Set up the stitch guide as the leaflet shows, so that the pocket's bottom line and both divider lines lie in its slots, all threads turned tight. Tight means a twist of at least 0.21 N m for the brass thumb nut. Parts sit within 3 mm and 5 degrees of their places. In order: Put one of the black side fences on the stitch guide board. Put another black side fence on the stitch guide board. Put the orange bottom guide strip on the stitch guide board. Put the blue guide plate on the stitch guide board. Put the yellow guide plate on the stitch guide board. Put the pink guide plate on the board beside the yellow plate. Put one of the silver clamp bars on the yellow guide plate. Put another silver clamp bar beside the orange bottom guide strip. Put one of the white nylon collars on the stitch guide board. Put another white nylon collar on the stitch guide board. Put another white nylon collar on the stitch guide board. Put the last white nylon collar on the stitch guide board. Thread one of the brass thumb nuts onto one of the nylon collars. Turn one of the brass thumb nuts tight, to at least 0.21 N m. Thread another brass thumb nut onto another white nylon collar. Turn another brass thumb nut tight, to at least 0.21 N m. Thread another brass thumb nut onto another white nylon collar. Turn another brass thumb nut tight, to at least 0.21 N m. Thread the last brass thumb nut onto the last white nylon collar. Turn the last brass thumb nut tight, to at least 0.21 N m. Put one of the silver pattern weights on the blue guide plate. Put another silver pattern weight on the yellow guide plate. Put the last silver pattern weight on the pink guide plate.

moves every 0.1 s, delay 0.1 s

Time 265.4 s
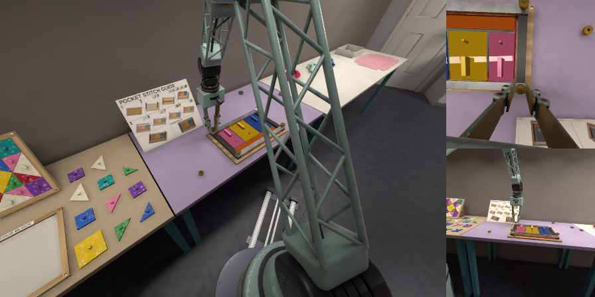C548 R485656437500600500417500444034e511484363 E487548

R500500500500462500500
R500500500500458500500
R500500500500458500500
R500500500500458500500
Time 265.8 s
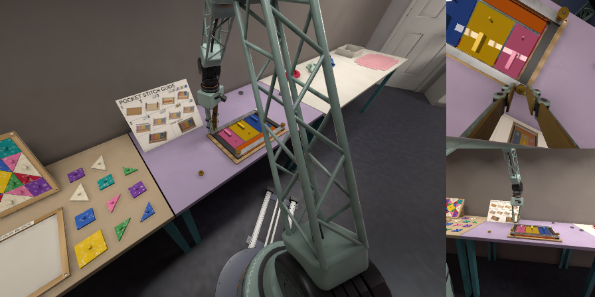C548 R485657437500600500455500411034e511484363 E487548

R500500500500458500500
R500500500500459500500
R500500500500459500500
R500500500500458500500
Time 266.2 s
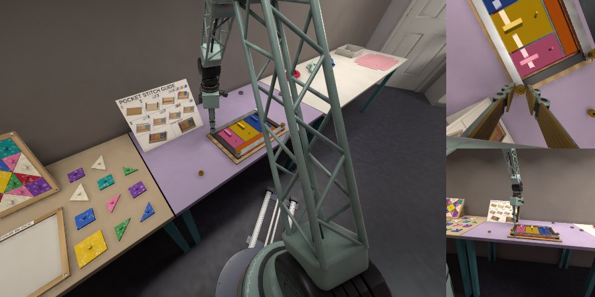C548 R485657437500600500514500401034e511484363 E487548

R500500500500458500500
R500500500500458500500
R500500500500458500500
R500500500500459500500
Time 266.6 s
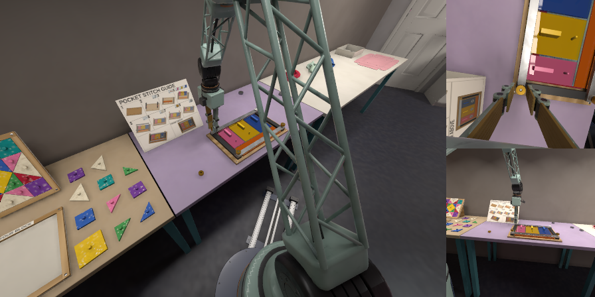C548 R485657437500600500569500427034e512484363 E487548

R500500500500459500500
R500500500500458500500
R500500500500458500500
R500500500500459499500
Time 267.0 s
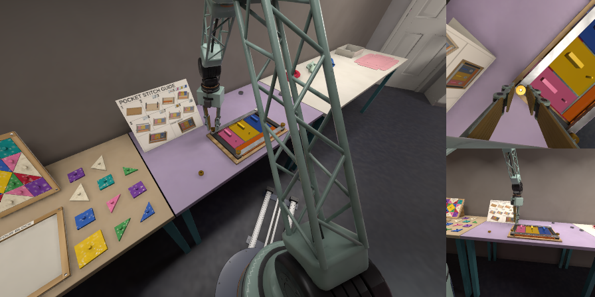C548 R485657437500600500598500480034e512484363 E487548

R500500500500459499500
R500500500500458500500
R501500500500458500500
R500500500500459500500
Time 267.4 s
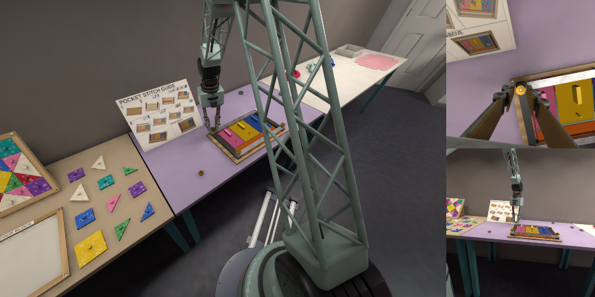C548 R485657437500600500592500540034e511484363 E487548

R500500500500459500500
R500500500500458500500
R500500500500458500500
R500500500500458500500
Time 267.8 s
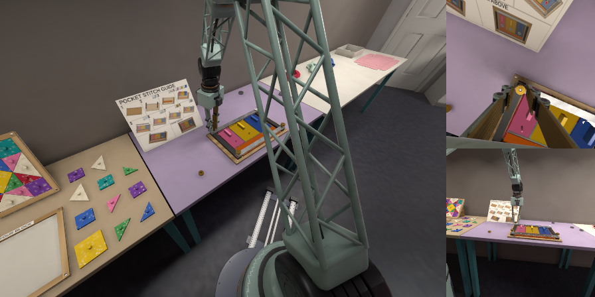C548 R485657437500600500552500585034e512484363 E487548

R500500500500458500500
R500500500500458500500
R500500500500459500500
R500500500500459500500
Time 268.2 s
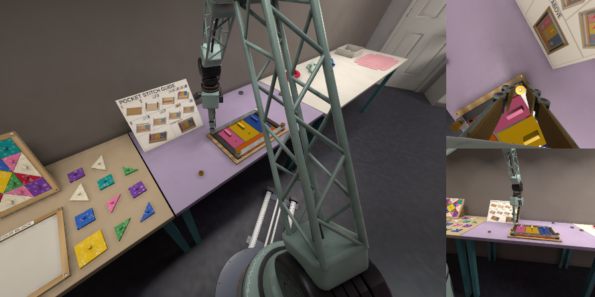C548 R485657437500600500493500600034e512484363 E487548

R500500500500458500500
R500500500500458500500
R500500500500459500500
R500500500500459500500
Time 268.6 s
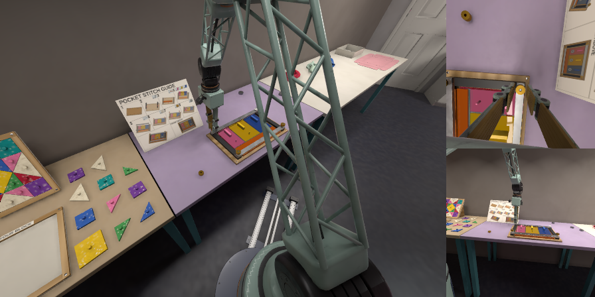C548 R485656437500600500437500578034e512484363 E487548

R500500500500459500500
R500500500500463500485
R500500500500478500500
hold
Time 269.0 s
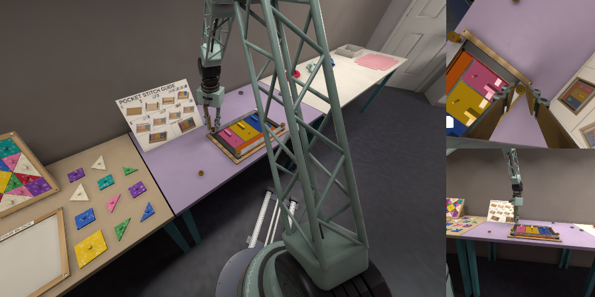C548 R485656437500600500405500530034e512484363 E487548

hold
hold
hold
R500500500500505500500
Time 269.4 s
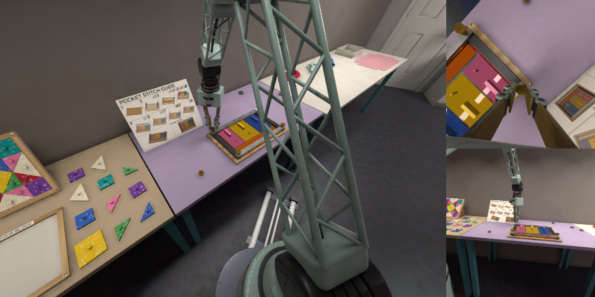C548 R485656437500600500403500524025e512484363 E487548

R500500500500520500490
R500500500500535500500
R500500500500541500500
R500500500500541500500
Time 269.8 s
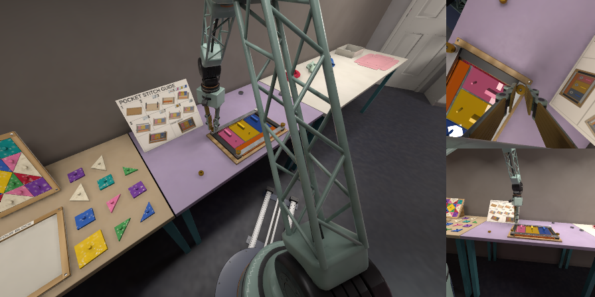C548 R485657437500600500417500556025e512484363 E487548

R500500500500541500500
R500500500500541500500
R500500500500541500500
R500500500500541500500
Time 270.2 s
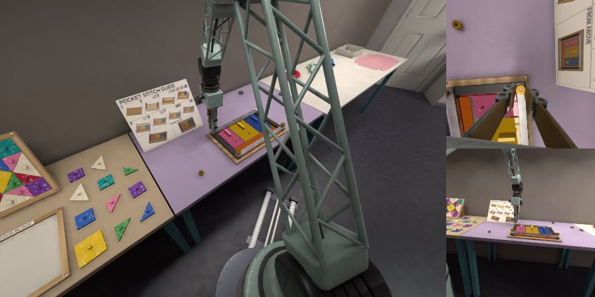C548 R485657437500600500463500593025e512484363 E487548

R500500500500541500500
R500500500500541500500
R500500500500541500500
R500500500500542500500
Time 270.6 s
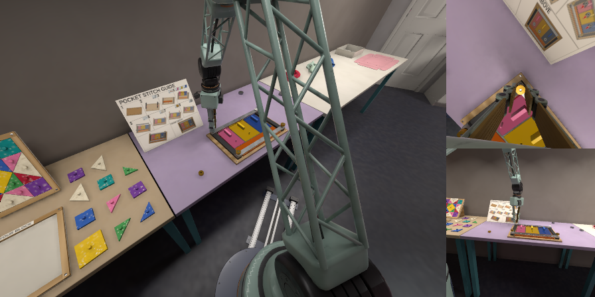C548 R485657437500600500522500598025e512484363 E487548

R500500500500542500500
R500500500500541500500
R500500500500541500500
R500500500500541500500
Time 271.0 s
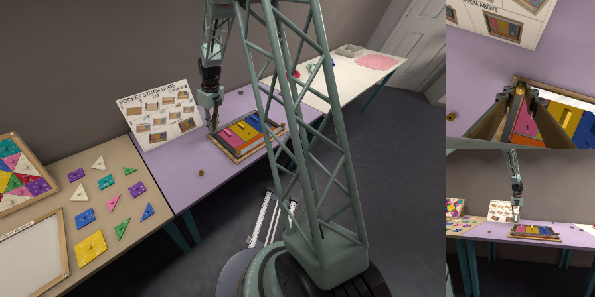C548 R485657437500600500574500568025e512484363 E487548

R500500500500541500500
R500500500500541500500
R500500500500541500500
R500499500500541500500
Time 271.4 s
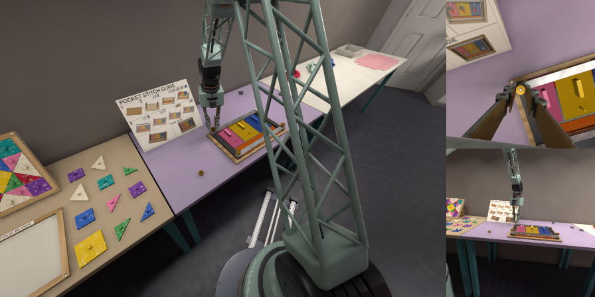C548 R485657437500600500599500514025e512484363 E487548

R500499500500541500500
R500499500500541500500
R500499500500541500500
R500499500500542500500
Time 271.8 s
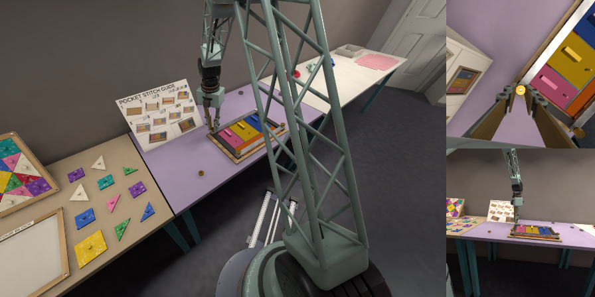C548 R485657437500600500590500455025e512484363 E487548

R500499500500542500500
R500499500500541500500
R500499500500541500500
R500499500500541500500
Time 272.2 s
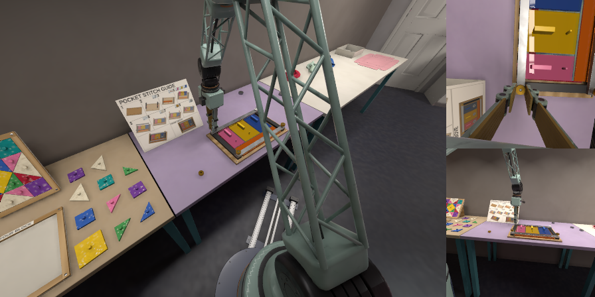C548 R485657437500600500548500412025e511484363 E487548

R500499500500541500500
R500499500500541500500
R500499500500541500500
R500499500500541500500
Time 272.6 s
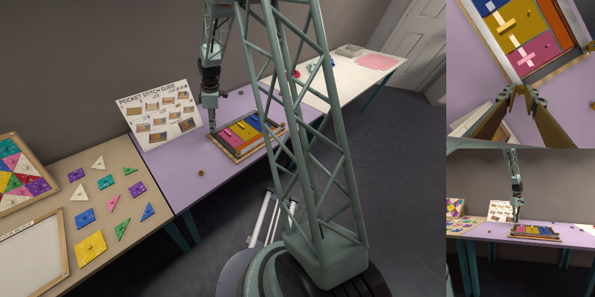C548 R485657437500600500490500401025e511484363 E487548

R500499500500541500500
R500499500500541500500
R500499500500541500500
R500499500500540500500
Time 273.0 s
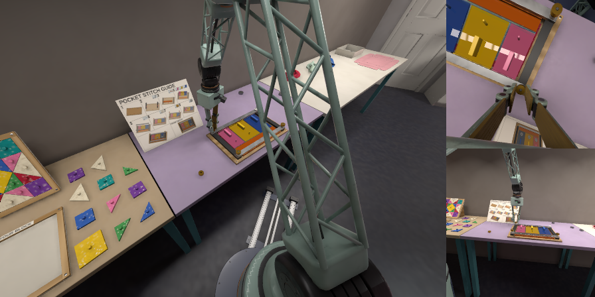C548 R485657437500600500435500424025e511484363 E487548

R500499500500528500500
R500499500500512500500
hold
hold
